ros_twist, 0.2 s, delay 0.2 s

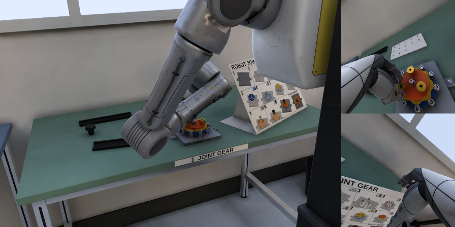R 560 -359 353, 0 0 -100, 100 0 0, 104, tips 9 -10 133, 25 112 135, 7 113 135, -11 113 131. L 488 151 79, -1 -2 -100, -93 -37 1, 24, tips 15 -30 134, 26 -71 135, 7 -71 135, -11 -43 71. Base. Camera -458 552 514, 88 -30 -37, -35 -94 -5

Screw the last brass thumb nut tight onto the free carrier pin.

right_twist: {linear: {x: 0.000, y: 0.005, z: 0.002}, angular: {x: 0.00, y: 0.00, z: 0.00}}
right_gripper: {position: 0.104}
right_thumb: {thumb_x: 0.000, thumb_y: 0.000, thumb_z: 0.000}
right_index: {index_x: 0.000, index_y: 0.000, index_z: 0.000}
right_middle: {middle_x: 0.000, middle_y: 0.000, middle_z: 0.000}
right_ring: {ring_x: 0.000, ring_y: 0.000, ring_z: 0.000}
left_twist: {linear: {x: 0.000, y: 0.004, z: -0.001}, angular: {x: 0.00, y: 0.00, z: 0.00}}
left_gripper: {position: 0.025}
left_thumb: {thumb_x: 0.000, thumb_y: 0.000, thumb_z: 0.000}
left_index: {index_x: 0.000, index_y: 0.000, index_z: 0.000}
left_middle: {middle_x: 0.000, middle_y: 0.000, middle_z: 0.000}
left_ring: {ring_x: 0.000, ring_y: 0.000, ring_z: 0.000}
cmd_vel: {linear: {x: 0.000, y: 0.000}, angular: {z: 0.00}}
